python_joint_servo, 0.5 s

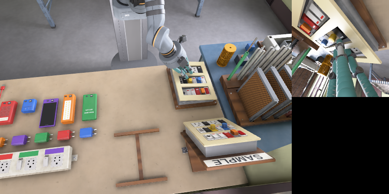R joints -18 15 35 104 31 58 -45, 579 234 73, 0 55 -84, 0 -84 -55, 21. Torso joints 639. Base. Camera 1081 -36 773, -49 7 -87, 13 99 1
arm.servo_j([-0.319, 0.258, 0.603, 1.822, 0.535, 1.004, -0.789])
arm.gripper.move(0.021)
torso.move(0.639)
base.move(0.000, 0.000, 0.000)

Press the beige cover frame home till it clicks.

arm.servo_j([-0.319, 0.257, 0.602, 1.820, 0.532, 1.006, -0.786])
arm.gripper.move(0.032)
